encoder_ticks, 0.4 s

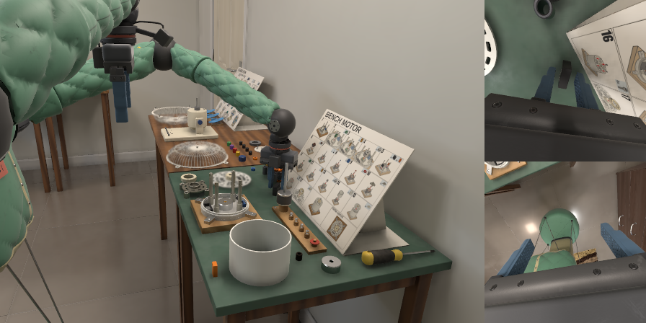R joints 127 55 -86 132 -51 100 -98, 453 -184 368, 0 0 -100, 0 -100 0, 110. L joints 110 28 -124 86 111 -68 99, 886 138 31, 0 0 -100, 77 -63 0, 32. Torso joints 516. Camera 511 -947 540, 21 91 -35, 98 -22 3
3496,2668,1065,3552,1466,3181,930,110,3305,2364,636,3024,3309,1272,3179,32,516

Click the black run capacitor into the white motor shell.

3496,2668,1064,3551,1465,3181,930,110,3304,2364,635,3024,3309,1271,3178,0,516
